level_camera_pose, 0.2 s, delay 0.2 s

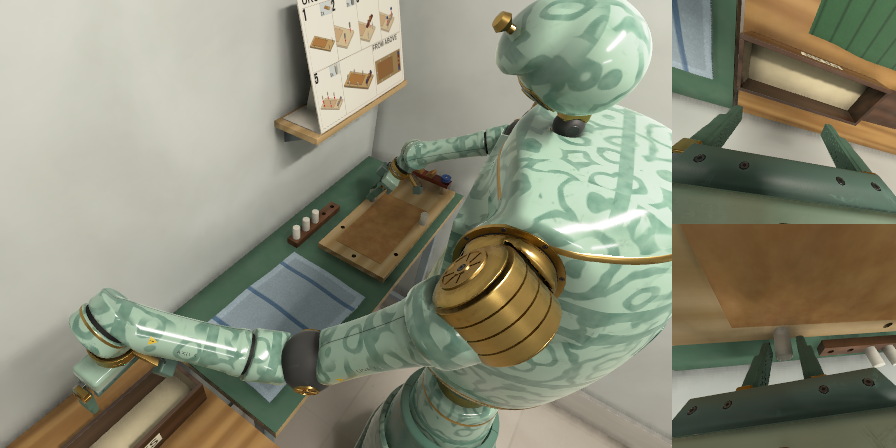R 171 832 1085, -49 85 18, -34 0 -94, 34. L -325 702 366, -22 97 13, -49 1 -87, 110. Base. Camera 882, 4 67 74, 100 -6 0
R543708521451585518466500406034 L419676342478597513451501413110 B500500500

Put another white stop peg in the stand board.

R541700521
